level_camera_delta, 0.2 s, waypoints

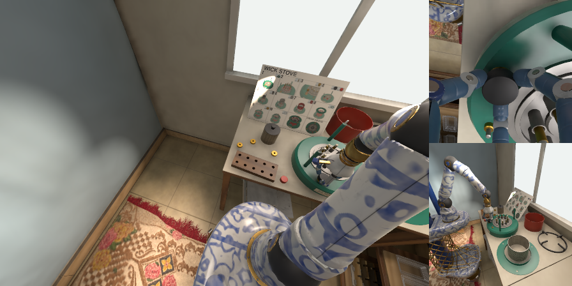R 460 631 274, 1 100 0, 61 0 79, 33, tips 0 -25 146, 21 12 146, -21 13 147. Base. Camera 1520, 0 81 58, 100 0 0

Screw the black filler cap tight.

R500499500500499500485t500508497i489496495m511491495 B499500501
